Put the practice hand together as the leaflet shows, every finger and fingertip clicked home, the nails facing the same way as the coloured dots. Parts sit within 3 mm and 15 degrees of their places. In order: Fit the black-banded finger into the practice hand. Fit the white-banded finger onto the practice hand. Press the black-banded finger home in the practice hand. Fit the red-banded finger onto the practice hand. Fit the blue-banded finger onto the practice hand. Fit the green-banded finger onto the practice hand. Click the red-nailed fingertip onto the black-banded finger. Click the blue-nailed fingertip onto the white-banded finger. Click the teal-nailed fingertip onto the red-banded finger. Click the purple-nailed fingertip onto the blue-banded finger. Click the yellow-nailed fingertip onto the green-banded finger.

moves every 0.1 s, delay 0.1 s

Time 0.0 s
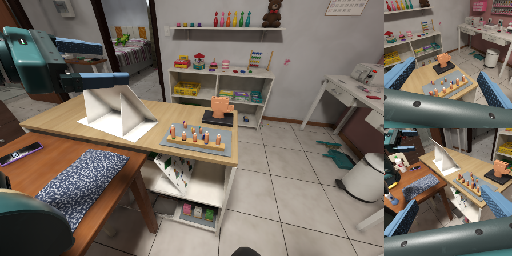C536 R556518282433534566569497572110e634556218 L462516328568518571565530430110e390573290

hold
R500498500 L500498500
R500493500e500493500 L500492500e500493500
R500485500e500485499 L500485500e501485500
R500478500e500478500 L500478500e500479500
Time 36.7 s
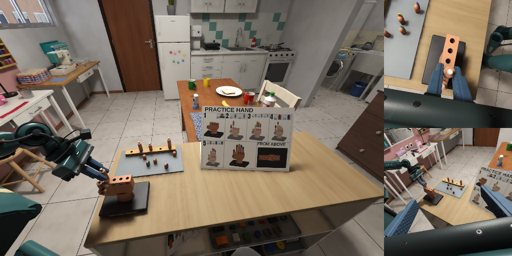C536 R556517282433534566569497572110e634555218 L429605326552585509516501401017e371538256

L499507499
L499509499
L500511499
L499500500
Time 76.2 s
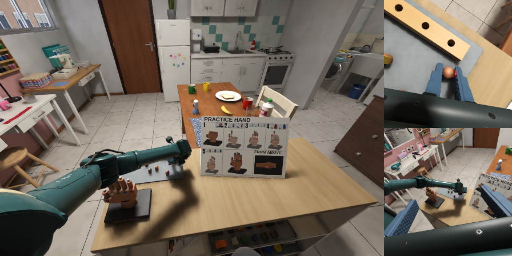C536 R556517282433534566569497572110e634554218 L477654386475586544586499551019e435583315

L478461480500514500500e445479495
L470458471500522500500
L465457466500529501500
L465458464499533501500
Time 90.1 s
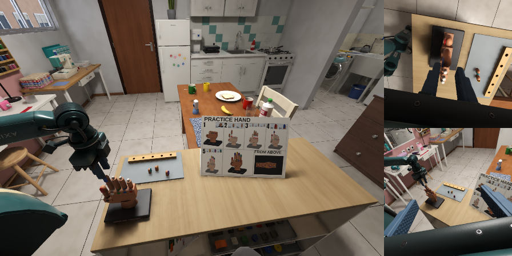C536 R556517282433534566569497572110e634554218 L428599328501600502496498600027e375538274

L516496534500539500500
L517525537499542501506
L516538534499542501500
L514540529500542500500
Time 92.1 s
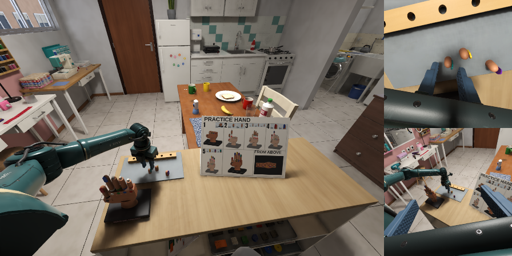C536 R556517282433534566569497572110e634554218 L447645369501600500597499475033e406572308

L500519500500502501500
L501525500
L500522501
L500514500501500500467
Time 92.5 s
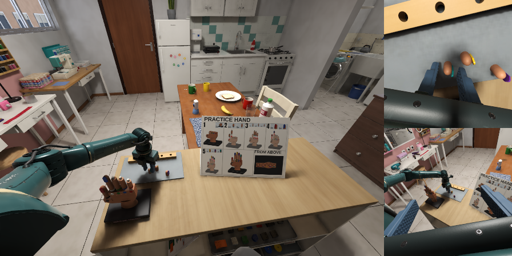C536 R556517282433534566569497572110e634554218 L447652369501600500596499473033e408574308

L500506500
hold
L500500500
hold
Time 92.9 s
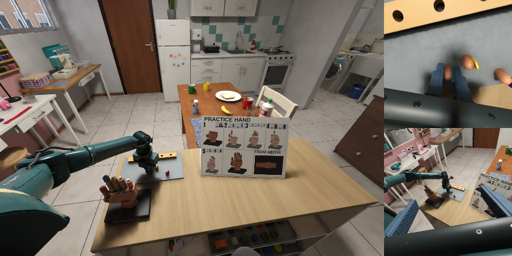C536 R556517282433534566569497572110e634554218 L447655369501600501596500473016e409576308

hold
L500493499499502500500
L500480498499504500500
L499464493500511500500
L498453484500521500500
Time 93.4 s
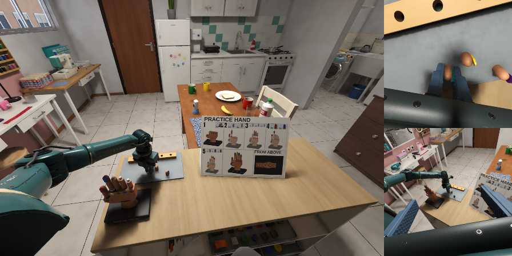C536 R556517282433534566569497572110e634554218 L447651368501600500596500470016e408574308

L498450475500529500500
L498453468500534500500
L497458464500537501500
L497462462500538501500
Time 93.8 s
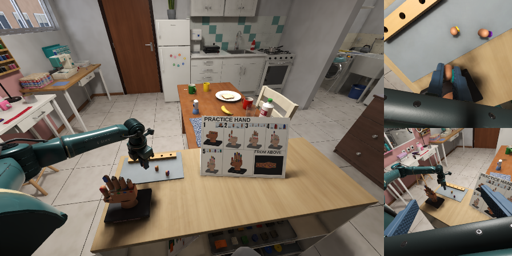C536 R556517282433534566569497572110e634554218 L446630357500600502574501432016e394563302

L498464460499537500500
L498465458499535500500
L497468459499530500500
L497473462499522500500
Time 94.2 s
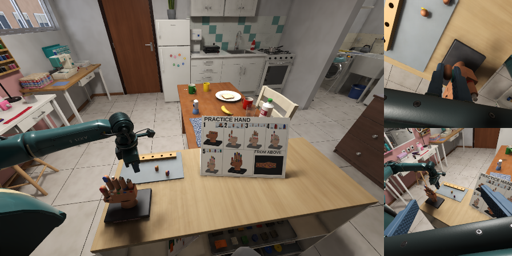C536 R556517282433534566569497572110e634554218 L446617343500600503536503407016e387556295

L498483471499512500500
L499496480500505500500
L500503489
L500503495
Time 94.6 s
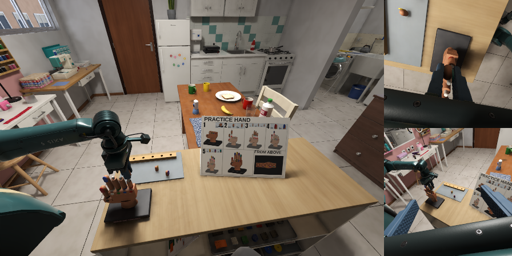C536 R556517282433534566569497572110e634554218 L445610330500600503516503401016e381550289

hold
hold
hold
L499500500
L497501500
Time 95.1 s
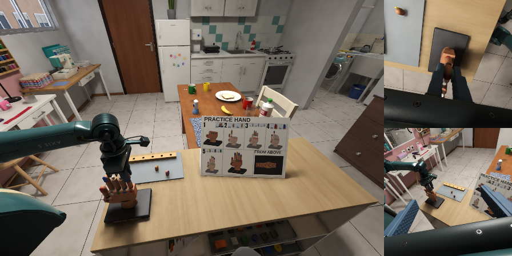C536 R556517282433534566569497572110e634554218 L445610329500600503515503401016e381550288

L497503499
L498505499
L499506500
L500506501
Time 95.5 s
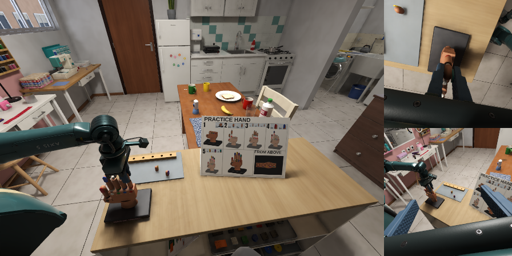C536 R556517282433534566569497572110e634554218 L444612329500600503515503401016e381550287

L500506500
L500507500
L500508500
L499509500
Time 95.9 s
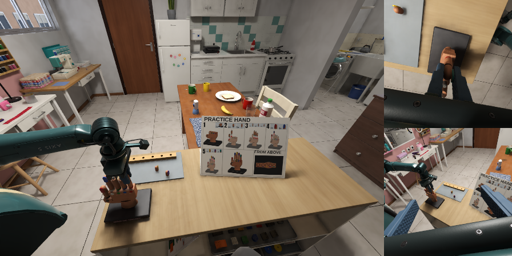C536 R556517282433534566570497572110e634554218 L444613329500600503515503401016e381550288

L499510500
L500511500
L500500500
hold
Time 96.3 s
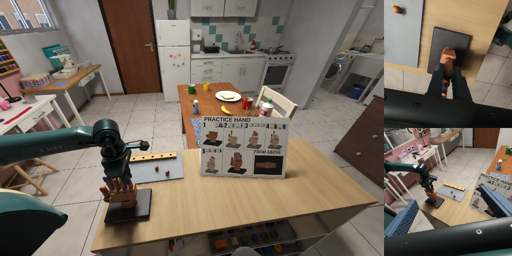C536 R556517282433534566569497572110e634554218 L444614329500600504516504401016e381551288

hold
hold
hold
hold
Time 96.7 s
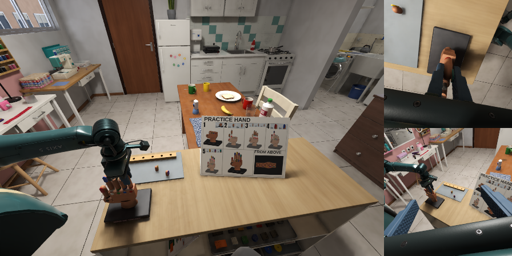C536 R556517282433534566569497572110e634554218 L444614329500600503516503401016e381550288

hold
L500499500
hold
hold
L500499500500500500510
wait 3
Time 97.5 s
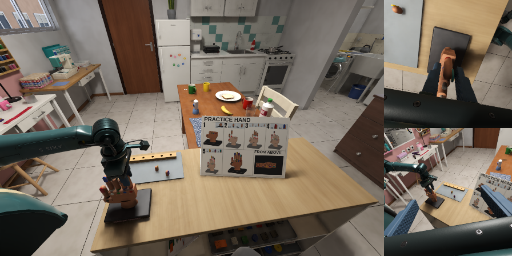C536 R556517282433534566569497572110e634554218 L444614329500600503516503401026e381550288

L500491500
L500476500500498500500
L503460504500494500500
L508449510499489500500
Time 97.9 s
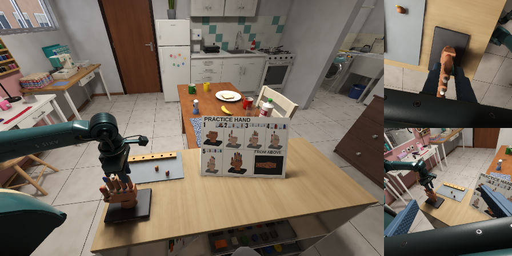C536 R556517282433534566569497572110e634554218 L444605329500600503519503402026e381549288

L515464520499484500500
L523497533499479500500
L528529538499476500510
L527546536499475500500
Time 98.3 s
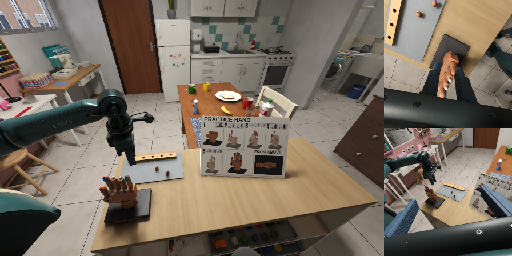C536 R556517282433534566570497572110e634554218 L451598339500600502541501409026e387552296

L524552533500474500500
L523554532500474500500
L522554531500475500500
L521555529500477500500
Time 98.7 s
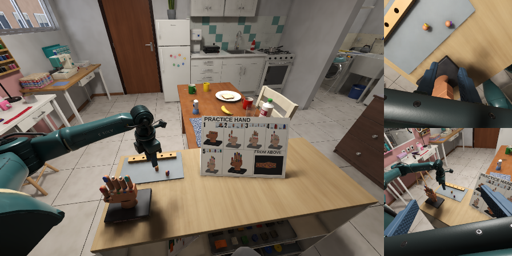C536 R556517282433534566570497572110e634554218 L461619353500600500571499430036e400564307

L519552527501480499500e531521512
L516546522501485499500
L512537517501490500500
L508529510501495500500
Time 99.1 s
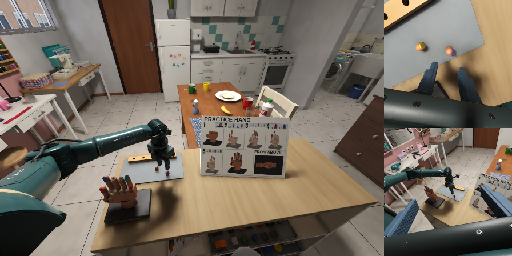C536 R556517282433534566570497572110e634554218 L469639363502600499587498451036e413573312

L504519505
L501509502
hold
hold
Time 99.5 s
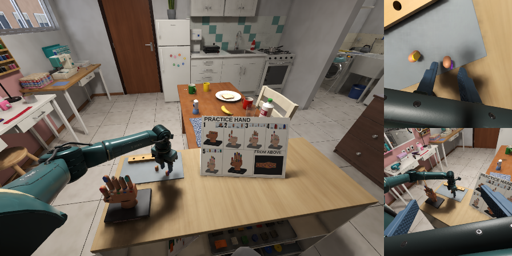C536 R556517282433534566570497572110e634554218 L470645365502600500588499453036e418576313

hold
L499512500
L499524501501500501500
L499526501
L500519500500500500464
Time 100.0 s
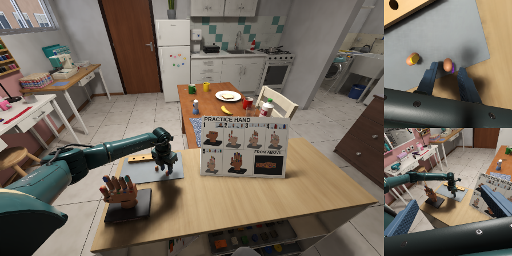C536 R556517282433534566569497572110e634554218 L470650366501600500588499453036e419578313

L500510500
hold
hold
hold
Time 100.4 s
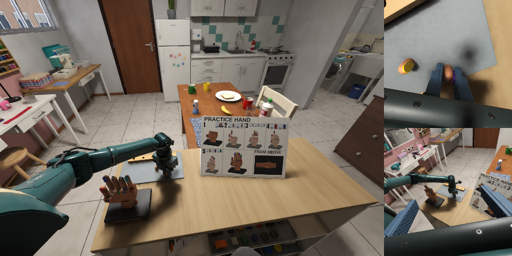C536 R556517282433534566569497572110e634554218 L470655366501600500588499453018e421580312

hold
L499497500
L498483499501502500500
L497466497501505500500
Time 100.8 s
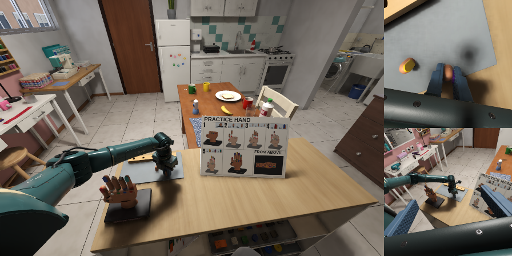C536 R556517282433534566569497572110e634554218 L469654366501600500588499453017e421580312

L492451490500512500500
L486444482499520501500
L478443475499526501500
L473447468499529500500
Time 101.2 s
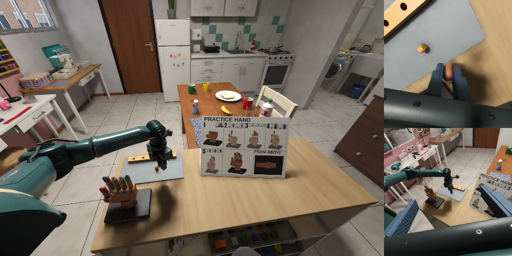C536 R556517282433534566569497572110e634554218 L465634360500600502576501436017e411572311

L469452463499531500500
L468456461500531501500
L466459459500529501500
L465463459499526500500
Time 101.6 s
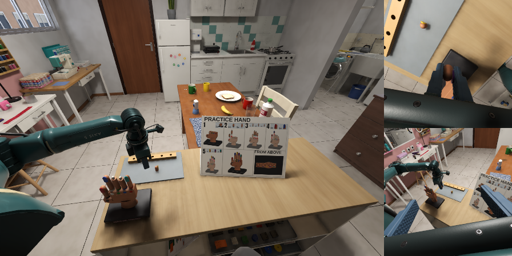C536 R556517282433534566569497572110e634554218 L453614345500600503542503409017e394560302

L467471461499521500500
L472480466499515500500
L481496475499508500500
L488508486499503500500
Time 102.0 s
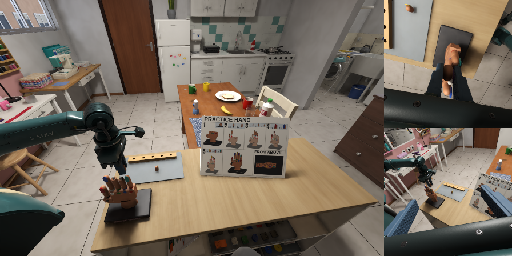C536 R556517282433534566569497572110e634554218 L440603330500600504517503401017e380548287

L495509495
L498504499
hold
hold
hold
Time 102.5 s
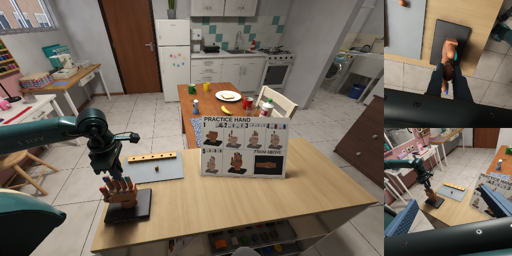C536 R556517282433534566569497572110e634554218 L438606328500600503516503401017e378545283

L501501500
L501502499
L501503499
L500505500
L500506500
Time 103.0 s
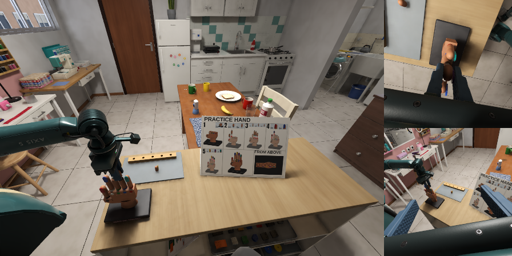C536 R556517282433534566569497572110e634554218 L439607328500600503516503401017e378546283

L500506500
L500506500
L500507500
L500508500
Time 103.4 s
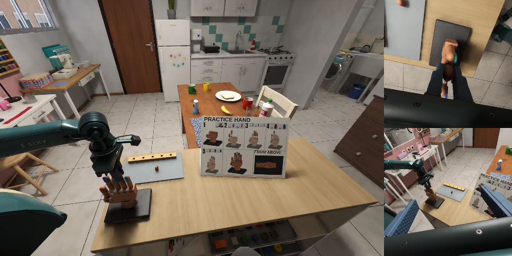C536 R556517282433534566570497572110e634554218 L439609328500600503516503401017e378546283

L500509500
L500510500
L500510500
L500500500
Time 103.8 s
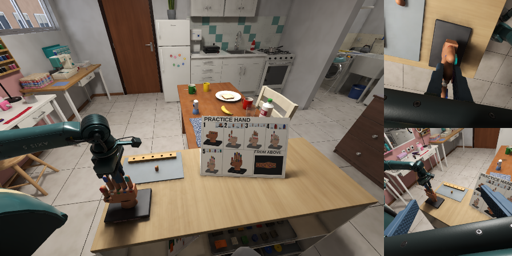C536 R556517282433534566569497572110e634554218 L439610328500600503516503401017e378546283

hold
hold
hold
hold
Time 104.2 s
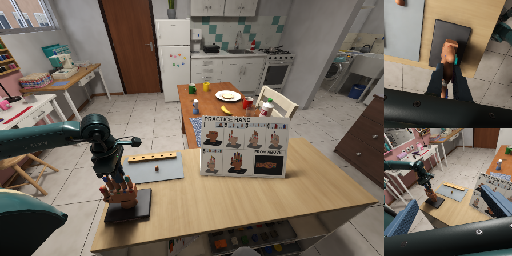C536 R556517282433534566569497572110e634554218 L439610328500600503516503401017e378546283

hold
hold
L500499500
hold
hold
L500499500500500500510
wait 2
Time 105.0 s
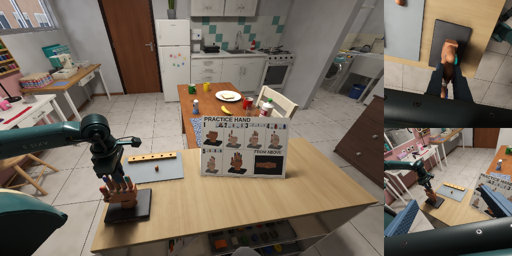C536 R556517282433534566569497572110e634554218 L439610328500600503516503401022e378546283

hold
L500492500500499500500
L500478500500498500500
L501462503500492500500
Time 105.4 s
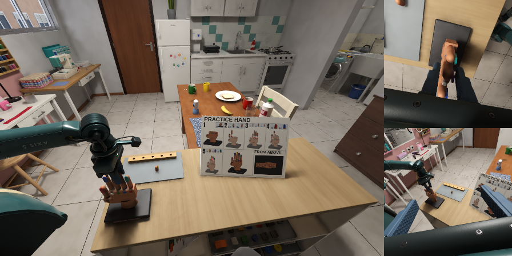C536 R556517282433534566569497572110e634554218 L439609328500600503516503401027e378546283

L503451508500483500500
L508462520500475500500
L513491535499469500500
L516520542499465500508
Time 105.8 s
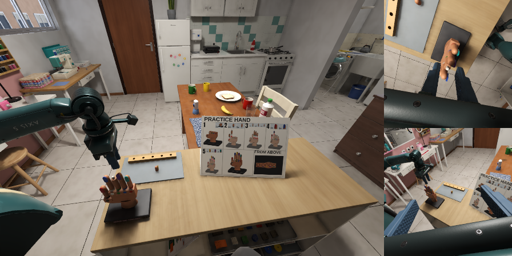C536 R556517282433534566569497572110e634554218 L440592332500600503537503407027e380546286

L515538540499462500500
L513545535500461500500
L512547532500461500500
L512548532500461500500
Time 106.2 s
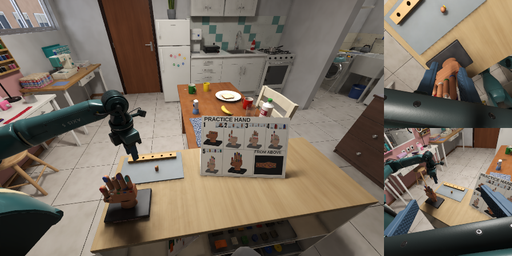C536 R556517282433534566570497572110e634554218 L446604348500600501579501438035e389556299

L512550533501461500500
L511551532501463500500e527522516
L511551531501466500500e529521516
L510547528501472500500
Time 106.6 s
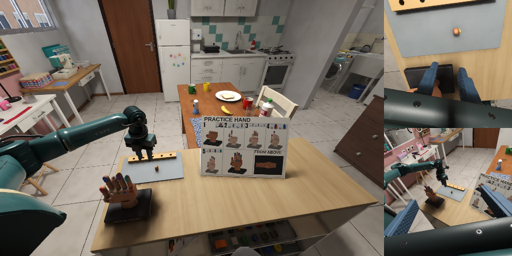C536 R556517282433534566570497572110e634554218 L451624361500600500599500489035e400566306

L509542524501479500500
L506535517501486500500
L503527511501493500500
L501518506501497500500
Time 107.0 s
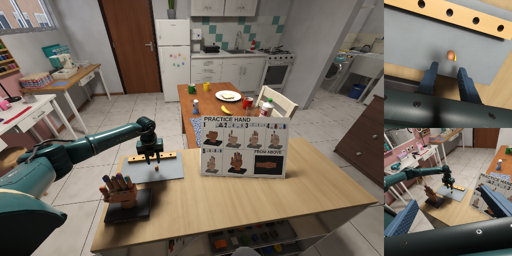C536 R556517282433534566570497572110e634554218 L454641371501600500598499521035e411573311

hold
hold
hold
hold
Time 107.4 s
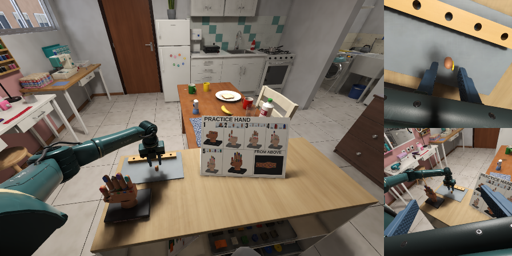C536 R556517282433534566570497572110e634554218 L455645373501600500597499524035e414575312

L501513500500501500500
L501524499
L501526499500501500500
L500518500500501500465
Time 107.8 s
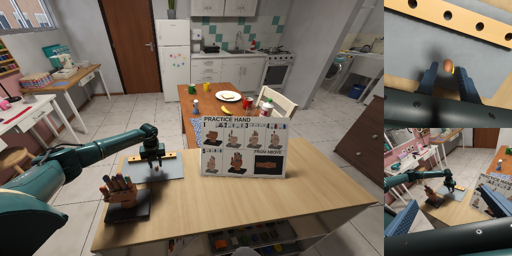C536 R556517282433534566569497572110e634554218 L455650373501600500597499523035e415577312

L501510500
hold
hold
hold
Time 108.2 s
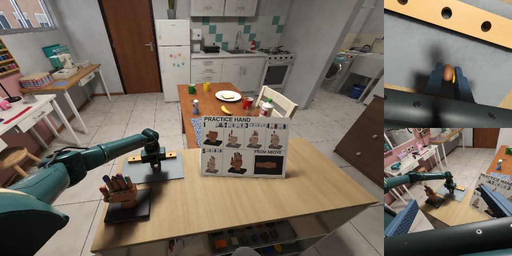C536 R556517282433534566569497572110e634554218 L455655373501600500597499522018e417579311

hold
L499498499
L497485495500503500500
L494469489500508500500
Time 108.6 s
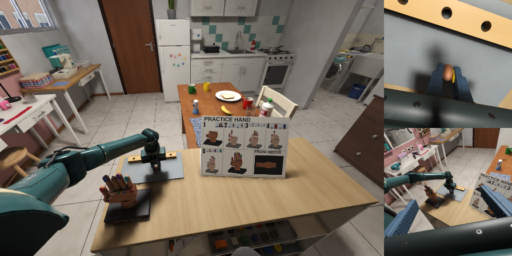C536 R556517282433534566569497572110e634554218 L455654372501600500598499522017e415578311

L490455480500519500500
L486450471500530501500
L483449467500538501500
L483452466499541500500
